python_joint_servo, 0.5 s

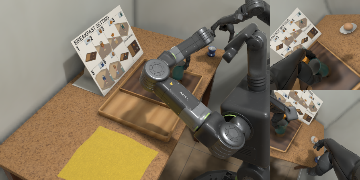R joints 142 81 -75 129 99 -101 48, 379 -324 1003, 0 1 -100, 100 0 0, 71, tips 15 4 125, 24 89 125, 6 89 125, -10 40 66, -21 39 59. L joints 125 1 -83 97 73 -98 94, 476 -111 920, 0 0 -100, -100 0 0, 51, tips 16 -14 124, 24 -79 125, 6 -81 125, -10 -43 56, -22 -42 51. Torso joints 118. Base. Camera -67 878 1732, 48 -58 -66, -77 -63 0
right.servo_j([2.483, 1.418, -1.313, 2.243, 1.726, -1.762, 0.844])
right.gripper.move(0.071)
right.move_thumb(0.015, 0.004, 0.125)
right.move_index(0.024, 0.089, 0.125)
right.move_middle(0.006, 0.089, 0.125)
right.move_ring(-0.010, 0.040, 0.066)
right.move_little(-0.021, 0.039, 0.059)
left.servo_j([2.183, 0.014, -1.456, 1.701, 1.276, -1.712, 1.644])
left.gripper.move(0.051)
left.move_thumb(0.016, -0.014, 0.124)
left.move_index(0.024, -0.079, 0.125)
left.move_middle(0.006, -0.081, 0.125)
left.move_ring(-0.010, -0.043, 0.056)
left.move_little(-0.022, -0.042, 0.051)
torso.move(0.118)
base.move(0.000, 0.000, 0.000)

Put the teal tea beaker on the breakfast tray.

right.servo_j([2.485, 1.419, -1.311, 2.242, 1.728, -1.764, 0.843])
right.gripper.move(0.070)
right.move_thumb(0.015, 0.005, 0.124)
right.move_ring(-0.010, 0.040, 0.065)
left.servo_j([2.176, 0.018, -1.488, 1.723, 1.266, -1.687, 1.670])
left.gripper.move(0.036)
left.move_thumb(0.016, -0.031, 0.121)
left.move_index(0.023, -0.070, 0.124)
left.move_middle(0.006, -0.071, 0.123)
left.move_ring(-0.010, -0.044, 0.055)
left.move_little(-0.021, -0.041, 0.052)
